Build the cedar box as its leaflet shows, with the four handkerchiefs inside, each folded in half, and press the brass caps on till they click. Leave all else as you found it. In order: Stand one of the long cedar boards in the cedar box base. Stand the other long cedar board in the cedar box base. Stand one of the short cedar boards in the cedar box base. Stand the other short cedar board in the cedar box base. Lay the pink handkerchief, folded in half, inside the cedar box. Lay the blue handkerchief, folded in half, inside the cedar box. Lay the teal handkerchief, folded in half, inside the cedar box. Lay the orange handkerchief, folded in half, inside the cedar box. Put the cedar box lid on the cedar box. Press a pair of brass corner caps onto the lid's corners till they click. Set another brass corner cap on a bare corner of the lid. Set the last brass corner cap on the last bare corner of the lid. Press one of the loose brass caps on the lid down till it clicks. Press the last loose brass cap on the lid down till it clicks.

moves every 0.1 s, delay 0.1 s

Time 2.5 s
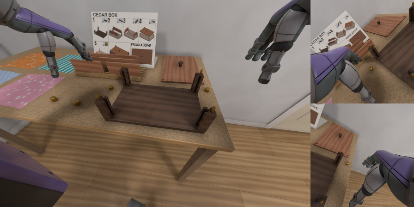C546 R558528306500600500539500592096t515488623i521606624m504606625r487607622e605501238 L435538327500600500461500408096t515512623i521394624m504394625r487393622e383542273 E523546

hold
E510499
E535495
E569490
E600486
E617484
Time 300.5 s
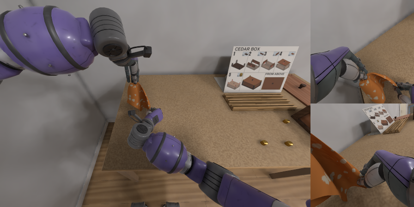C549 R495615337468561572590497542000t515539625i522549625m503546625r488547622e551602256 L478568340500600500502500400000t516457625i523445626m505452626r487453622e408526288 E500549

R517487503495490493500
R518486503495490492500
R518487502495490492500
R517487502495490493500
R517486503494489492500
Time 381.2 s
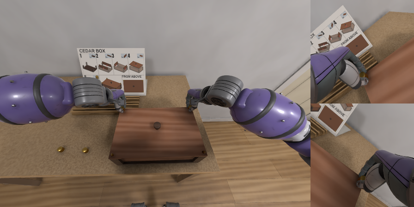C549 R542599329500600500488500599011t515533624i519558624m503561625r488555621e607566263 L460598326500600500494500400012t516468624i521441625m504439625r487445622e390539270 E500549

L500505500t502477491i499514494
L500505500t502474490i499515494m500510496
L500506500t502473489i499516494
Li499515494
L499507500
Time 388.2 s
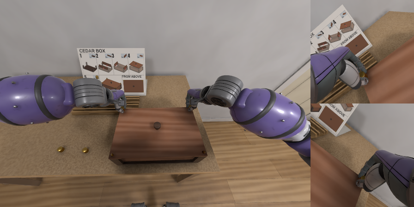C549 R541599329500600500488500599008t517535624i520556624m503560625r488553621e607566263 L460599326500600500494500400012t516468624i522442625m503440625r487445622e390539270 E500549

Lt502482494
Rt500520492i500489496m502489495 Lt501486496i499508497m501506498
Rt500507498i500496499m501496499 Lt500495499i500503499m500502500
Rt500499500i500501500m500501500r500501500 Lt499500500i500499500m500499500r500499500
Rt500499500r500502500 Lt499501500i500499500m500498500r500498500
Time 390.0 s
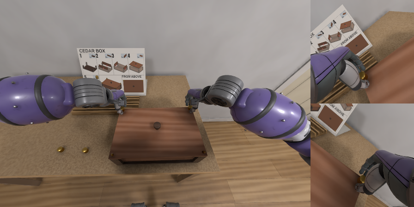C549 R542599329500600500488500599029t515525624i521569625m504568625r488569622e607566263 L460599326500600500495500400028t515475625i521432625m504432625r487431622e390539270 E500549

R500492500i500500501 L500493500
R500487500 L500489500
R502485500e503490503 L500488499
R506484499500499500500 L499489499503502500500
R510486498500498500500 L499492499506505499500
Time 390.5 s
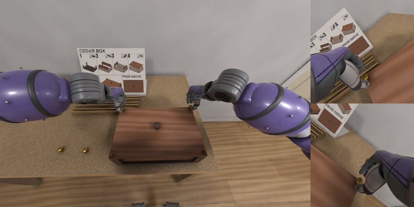C549 R544592329500600500487500599029t515525624i521569626m504568625r488569622e608563264 L460593326501600503492503400028t515475625i521432625m504432625r487431622e389538269 E500549

R513487497500497500500 L499494498508507499500
R513488497500497500500 L499495498509508498500
R514489497500497500500 L498496498509508498500
R514489497 L497497498509508498500
R514489497500498500500 L498496498509509498500
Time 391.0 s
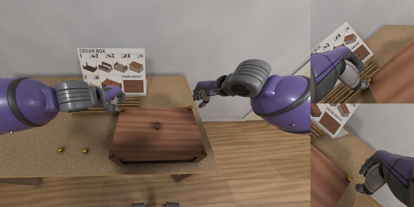C549 R550586327500600500483500599029t515525624i521569626m504568625r488569622e613557260 L460591326504598517480518404028t515475625i521432625m504432625r487431622e384538261 E500549

R513489498500497500500 L498496498509508498500
R511491498 L498498498507506499500
R508493498500499500500 L499498499505504499500
R504497499 L499499500503502499500
hold
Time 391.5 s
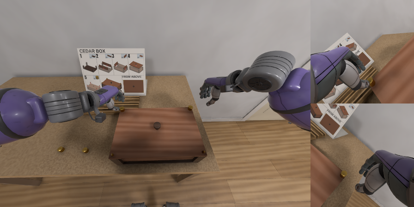C549 R555582327500600500480500598029t515525624i521569626m504568625r488569622e617553256 L459590326509596528471529409028t515475625i521432625m504432625r487431622e381539255 E500549

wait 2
Lt504498500i500496501m500499500
Lt528485497i501477500m500487504r500495501
Lt547466485i503451491m499458503r499480503
Lt545449468i505442479m500431487r497454496
Lt519442457i504455477m500436476r496441483
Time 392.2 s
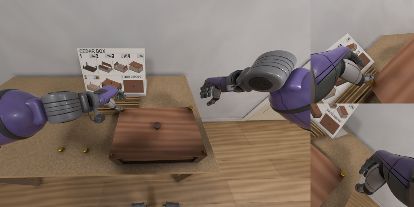C549 R555582327500600500480500598029t515525624i521569626m504568625r488569622e617553256 L459590326509596528471529409040t554453617i523395622m504402630r487417624e381539255 E500549

Lt494454464i503474481m501461476r497450475
Lt487473478i501488489m501485486
Lt494491492i499499499m500497496
Lt498506505i493522518m499521515r500506505
Lt494522513i490554529m499569520r502546521
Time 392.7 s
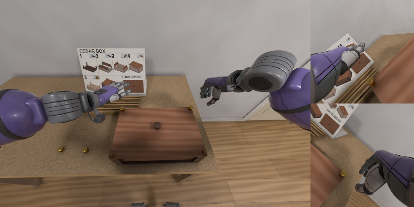C549 R555582327500600500480500598029t515525624i521569626m504568625r488569622e617553256 L459590326509596528471529409025t559399576i524364605m504354609r483360602e381539255 E500549

Lt482536513i493580522m501598487r505589502
Lt470544501i498566507m503578457r507587463
Lt473535494i500536498m502535457r505549447
Lt481523494i500509498r502512464
Lt491510497i500503499m500502493
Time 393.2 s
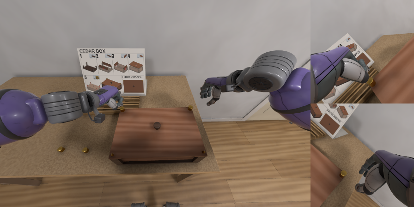C549 R555582327500600500480500598029t515525624i521569626m504568625r488569622e617553256 L459590326509596528471529409000t529449585i517450625m506456581r490459573e381539255 E500549

Lt496502497m500501495
L500501500t499500498m500500496
L500502500t499500498
L500503500
L500504499t499500499
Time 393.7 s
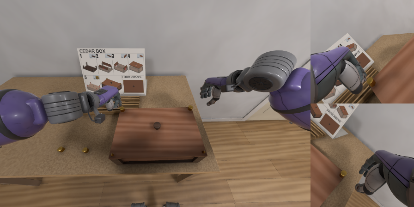C549 R555582327500600500480500598029t515525624i521569626m504568625r488569622e617553256 L459590326509596528471529409000t522456581i517453624m506456574r490460567e381539255 E500549

L499505499t499500499
L499506499
L499506499
L500505499
L500505500e500497502
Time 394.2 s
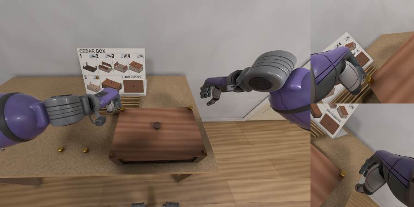C549 R555582327500600500480500598029t515525624i521569626m504568625r488569622e617553256 L459593325509596528471529409000t521456580i517453624m506456574r490460567e381540254 E500549

L500505500e500498502
L500505500
L500505500
L500505500
L500507500
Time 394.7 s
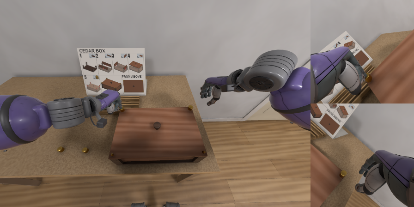C549 R555582326500600500480500598029t515525624i521569626m504568625r488569622e617553256 L459595325509595528471530409000t521456580i518454624m506456574r490460567e381540255 E500549

L500508500
L499509500
L499510500i499497501
hold
hold
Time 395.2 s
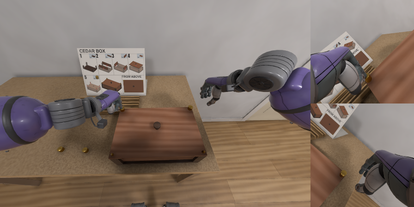C549 R555582327500600500480500598029t515525624i521569626m504568625r488569622e617553256 L459595326510595529471531409000t521456580i517453624m506456574r490460567e381540255 E500549

hold
L499510500498500501500i499497501
hold
L499511500i499496501
L499513500
hold
L499513500i499495502
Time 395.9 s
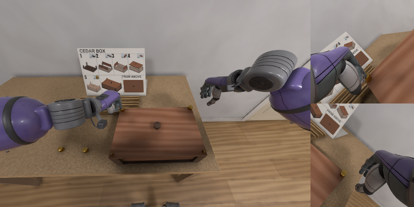C549 R555582327500600500480500598029t515525624i521569626m504568625r488569622e617553256 L459595325510595529470531410000t521456580i517453624m506456574r490460567e381540255 E500549

Li499496501
Li499495501
L499514501i499497501
Li499493502
Li499493502
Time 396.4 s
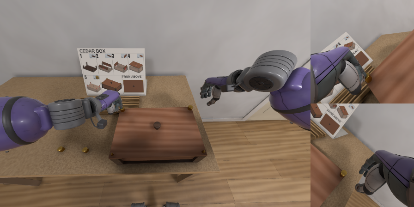C549 R555582327500600500480500598029t515525624i521569626m504568625r488569622e617553256 L459595326510595530470531410000t521456580i517453624m506456574r490460567e381540255 E500549

L499512500i499496501
L499509501i499495502
L499505501i499496501
L499501501
L499497501i499498501
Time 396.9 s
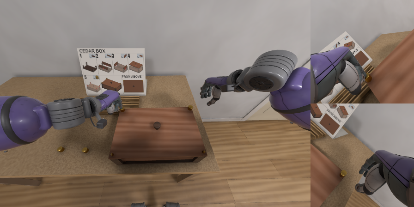C549 R555582326500600500480500598029t515525624i521569626m504568625r488569622e617553256 L458595325509596528471529409000t521456580i517451625m506456574r490460567e381540255 E500549

L500493501
L500489500i500502500
L500489499
L500491500
L500495500
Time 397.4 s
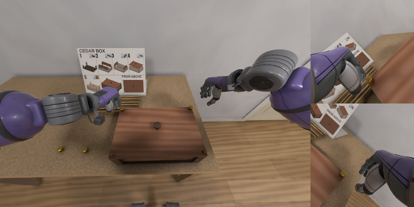C549 R555582326500600500480500598029t515525624i521569626m504568625r488569622e617553256 L459590325509596528471529409000t521456580i517453624m506456574r490460567e381538254 E500549

L500497500i500499500
hold
hold
Li500498501
hold
Lt500499508i499490503m500500504
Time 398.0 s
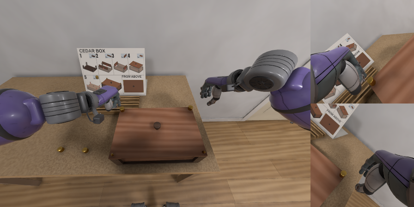C549 R555582326500600500480500598029t515525624i521569626m504568625r488569622e617553256 L459589325509596528471529409000t521456580i518454624m506456574r490460567e381538254 E500549

Lt498507528i499477505m499497521r500502513
Lt496530542i501458503m498475542r499492537
Lt495553533i503453498m498452543r498456553
Lt496547514i504467496m499444526r498439540
Lt498526501i503482496m500462508r499450515
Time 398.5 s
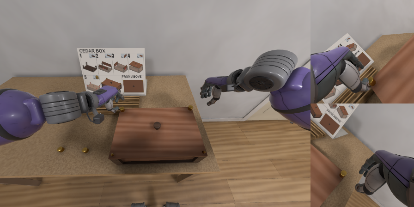C549 R555582326500600500480500598029t515525624i521569626m504568625r488569622e617553256 L459589325509596528471529409066t516494625i519405627m504422623r488436617e381538254 E500549

Lt499510498m500482500
Lt500504499r500488498
Lr500492499
Lt500495501i500502501m500503500r500501499
L500501501498500500500t500489501i500508500m500508500r500510500
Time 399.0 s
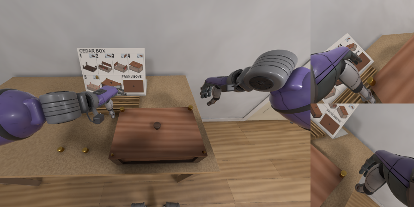C549 R555582326500600500480500598029t515525624i521569626m504568625r488569622e617553256 L459589325509596528471529409096t515511624i521396625m504395625r488395622e381538254 E500549

L501501501496500501500t500488501i500512500m500513500r500511500
L502501502494500502500t500488500i500511500m500512500r500512500
L502502502491500503500t500488500i500511500m500512500r500511500
L502503503489500504500t500488500i500513500m500512500r500511500
L503504504487500505500t500487500i500511500m500512500r500512500
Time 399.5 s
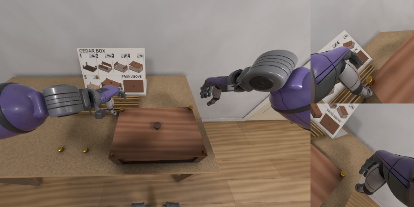C549 R555582326500600500480500598029t515525624i521569626m504568625r488569622e617553256 L459590325506598517470518406064t515493624i521413625m504412625r488413622e383536259 E500549

L503505504488500504500t500489500i500512500m500512500r500512500
L503507503490500503500t500491500i500510500m500512500r500511500e510494516
L502508501494500502500t500498500i500505500m500505500r500505500
L501509500t500498500i500503500m500504500r500504500
L500510500t500501500i500501500m500501500
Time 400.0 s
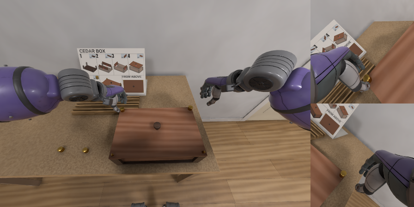C549 R555582327500600500480500598029t515525624i521569626m504568625r488569622e617553256 L460594326500600500469500405036t515480625i521428625m504428625r488428622e387535266 E500549

L500509500500500500500t500495499i500504499m500502499r500501500
L500508500t500498500i500501500m500501500
L500507500t500497500i500501500
L500505500t500493499i500504500m500502500
L500504500t500499500i500499500m500500501
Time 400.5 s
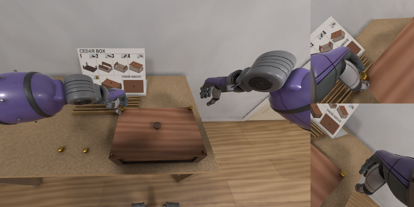C549 R555582327500600500480500598029t515525624i521569626m504568625r488569622e617553256 L460598326500600500469500405031t515476624i521431625m504430625r488429622e387537266 E500549

Lm500499500
Lm500499500
hold
Lt500501500
Lt500498500i500502500m500502500r500503500
Lt500495500i500505500m500505500r500506500
hold
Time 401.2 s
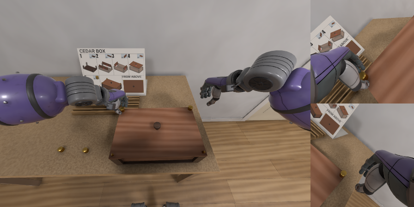C549 R555582327500600500480500598029t515525624i521569626m504568625r488569622e617553256 L460599326500600500469500405029t515475624i521431625m504431625r488431622e387537267 E500549

Lt500496500i500505500m500505500r500506500
Lt500496500i500505500m500505500r500506500
Lt500496500i500505500m500505500r500506500
Lt500501500i500505500m500505500r500506500
Li500505500m500505500r500506500
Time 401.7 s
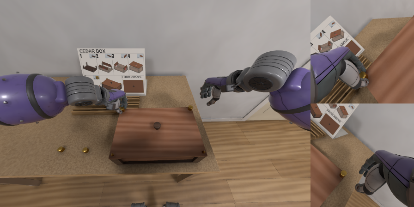C549 R555582327500600500480500598029t515525624i521569626m504568625r488569622e617553256 L460599326500600500469500405016t515470625i521439625m504439625r488441622e387537267 E500549

Lt501489497i500505498m500502499r500503500
Lt502476492i500509496m500504497
Lt503469488i499513494m500506496
Lt502472489i499514495m500508497
Lt502472488i499516494m501509496
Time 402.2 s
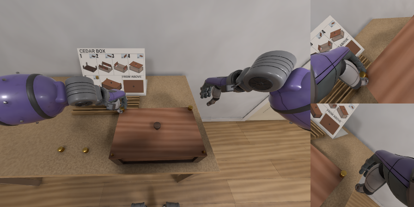C549 R555582327500600500480500598029t515525624i521569626m504568625r488569622e617553256 L460599326500600500469500405012t516467624i521440625m504440625r488445622e387537267 E500549

hold
hold
L500499501
L500498501
hold
L500498501
hold
hold
L500497501
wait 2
Lt500485495i499508497m500505498
L500498501t500499500i500500501m500501500
Lt500501500i500499500m500499500r500499500
L500499501t500501500i500499500m500498500r500498500
L500500500t500501499i500498499m500497499r500497500
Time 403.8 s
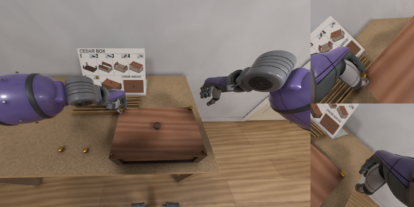C549 R555582327500600500480500598029t515525624i521569626m504568625r488569622e617553256 L460599326500600500469500405017t516471625i521439626m504438625r488444622e387537266 E500549

Li500497500m500497500r500496500
Lt499507499i500492500m500492500r500492499
Lt499514500i500487500m500487500r500481500
Lt499512500r500484500
Lt500506500m500494500
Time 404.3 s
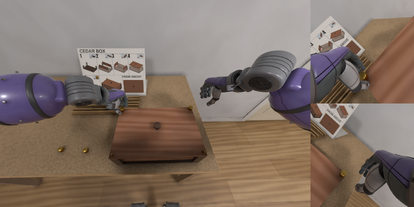C549 R555582327500600500480500598029t515525624i521569626m504568625r488569622e617553256 L460599326500600500469500405041t515482624i521426625m504425625r488426622e387537266 E500549

Lt500500501
hold
Lt500499500
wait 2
L500496500
L500490500
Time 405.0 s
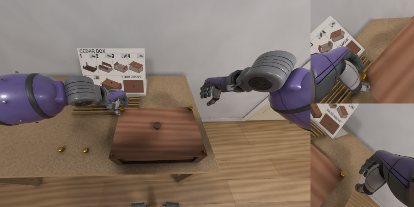C549 R555582327500600500480500598029t515525624i521569626m504568625r488569622e617553256 L460599326500600500469500405043t515482624i521424625m504424625r488423622e387537266 E500549

L500483500
L498479500
L491479501500499500500
L482481503500498500500
L473488505500497500500
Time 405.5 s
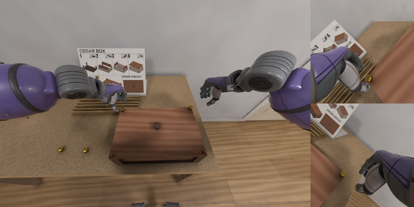C549 R555582327500600500480500598029t515525624i521569626m504568625r488569622e617553256 L458589326500600500470500405043t515482624i521424625m504424625r488423622e385533263 E500549

L468493506500497500500
L467497505500497500500
L466498506500496500500
L466498506500496500500e493495483
L465498505500496500500
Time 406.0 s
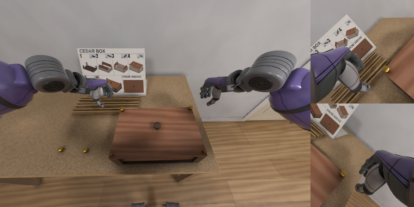C549 R555582327500600500480500598029t515525624i521569626m504568625r488569622e617553256 L441586329500600500476500403043t515482624i521424625m504424625r488423622e380531253 E500549

L466498505500496500500
L465498505500496500500
L466497506500496501500
L466497506500496501500
L466498506500496500500
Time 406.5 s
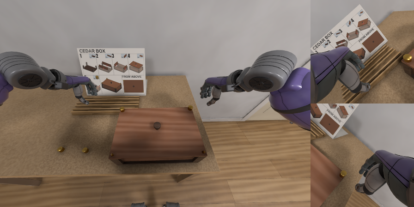C549 R555582327500600500480500598029t515525624i521569626m504568625r488569622e617553256 L423585332500600500483500401043t515482624i521424625m504424625r488423622e377531244 E500549

L466498505500497500500
L471498504500497500500
L477498504500497500500
L482499504
L487499502500499500500
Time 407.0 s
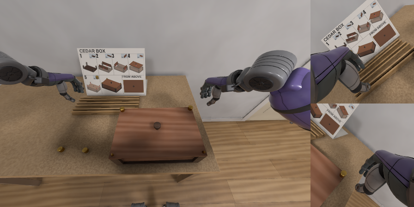C549 R555582327500600500480500598029t515525624i521569626m504568625r488569622e617553256 L407584334500600500489500401043t515482624i521424625m504424625r488423622e376531241 E500549

L493500501
hold
hold
hold
B496501500
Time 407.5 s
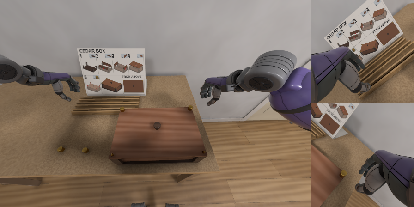C549 R555582326500600500480500598029t515525624i521569626m504568625r488569622e617553256 L405584335500600500489500401043t515482624i521424625m504424625r488423622e376531240 E500549

B487503501
B473507502
B460511503
B449514503
B444516504
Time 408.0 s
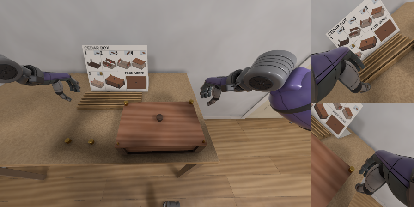C549 R555582326500600500480500598029t515525624i521569626m504568625r488569622e618553259 L405584335500600500489500401043t515482624i521424625m504424625r488423622e377531244 E500549

B441516504
B444515504
B448514503
B458512503
B471508502
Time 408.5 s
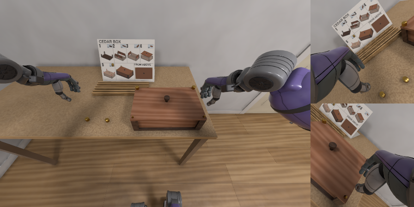C549 R555582327500600501480499598029t515525624i521569626m504568625r488569622e617553257 L405583335500600501489501401043t515482624i521424625m504424625r488423622e376531241 E500549

B486504501
hold
hold
hold
hold
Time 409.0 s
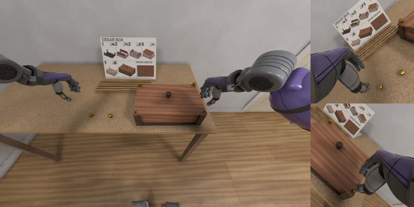C549 R555582326500600500480500598029t515525624i521569626m504568625r488569622e617553256 L405584335500600500489500401043t515482624i521424625m504424625r488423622e376531240 E500549

hold
hold
hold
R503500501 L500503500
R506499501 L500506500
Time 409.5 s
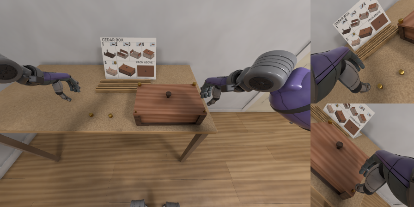C549 R556582327500600500480500598029t515525624i521569626m504568625r488569622e617553256 L405584335500600500489500401043t515482624i521424625m504424625r488423622e376531240 E500549

R509499501 L500509501
R512500502500499500500 L500512502
R516500504 L500515502500499500500
R520499504500499500500 L499518501
R523498504 L499521502
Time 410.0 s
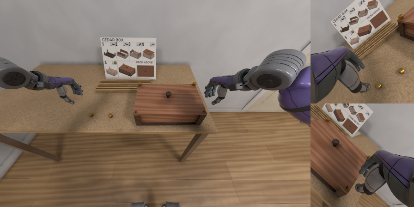C549 R563582328500600500479500598029t515525624i521569626m504568625r488569622e620550251 L405591335500600500490500401043t515482624i521424625m504424625r488423622e376532242 E500549

R525499505500499500500 L499524502
R526499505500499500500 L500526503500499500500
R527499505500499500500 L500525503
R527499505500499500500 L499525502
R527499505500499500500 L499525502500499500500
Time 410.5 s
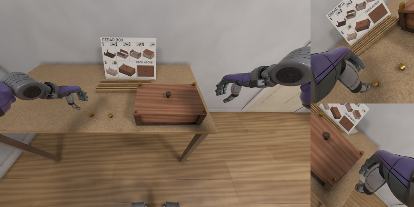C549 R577581331500600500477500597029t515525624i521569626m504568625r488569622e623544245 L404604337500600500491500400043t515482624i521424625m504424625r488423622e377535245 E500549

R526498506500499500500 L499525502
R526498506500499500500 L500525502
R526499505500499500500 L500525502
R527499505500499500500 L500525502501499501500
R524499505 L500523501e503504507
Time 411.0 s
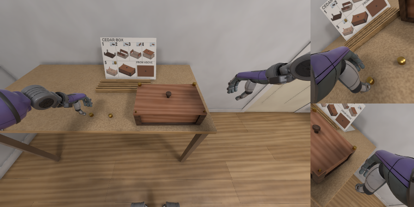C549 R591580334500600500475500597029t515525624i521569626m504568625r488569622e624541242 L404618338500600500492500400043t515482624i521424625m504424625r488423622e379539249 E500549

R521499504500499500500 L500520500
R517499503 L500515500500500500500
R514499503 L500514499
R510499502 L499511500
R507500501500499499500 L500507501
